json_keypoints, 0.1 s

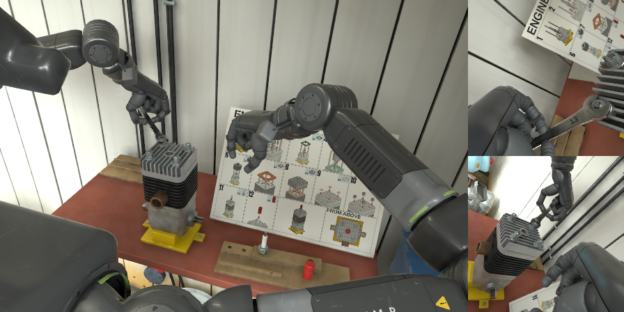R 455 -185 272, 13 23 -96, 48 84 26, 16, tips 15 25 124, 15 69 125, 7 43 74, -10 41 66, -21 40 59. L 562 78 250, 2 15 -99, -80 59 8, 2, tips 18 -34 106, 19 -57 107, 7 -45 62, -10 -42 56, -22 -41 51. Base. Camera -108 -326 633, 82 23 -52, 30 -95 5
{"right": {"points": [439.7, -212.1, 387.9, 446.5, -200.0, 267.3, 463.9, -169.4, 276.9], "thumb": [14.8, 24.6, 124.3], "index": [15.4, 68.9, 125.4], "middle": [6.5, 43.2, 74.5], "ring": [-9.7, 40.6, 66.1], "little": [-21.0, 39.6, 59.4]}, "left": {"points": [559.7, 59.2, 368.7, 553.0, 84.0, 251.0, 570.3, 71.1, 249.3], "thumb": [17.8, -34.0, 106.1], "index": [18.6, -56.6, 107.4], "middle": [6.5, -44.8, 62.5], "ring": [-10.5, -42.3, 56.4], "little": [-21.8, -41.5, 51.2]}, "base": [0.0, 0.0, 0.000]}

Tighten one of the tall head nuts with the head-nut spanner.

{"right": {"points": [439.9, -212.4, 387.8, 446.7, -200.1, 267.3, 464.0, -169.8, 276.8], "thumb": [14.9, 24.4, 124.3], "index": [15.4, 69.1, 125.4], "ring": [-9.8, 40.7, 65.3], "little": [-21.3, 39.6, 59.0]}, "left": {"points": [561.1, 55.5, 368.6, 557.4, 80.6, 250.9, 572.7, 67.8, 249.4], "thumb": [18.9, -44.4, 100.8], "index": [20.5, -45.7, 100.9], "middle": [6.5, -44.8, 62.4], "ring": [-10.7, -42.5, 56.2], "little": [-21.4, -41.2, 51.3]}}
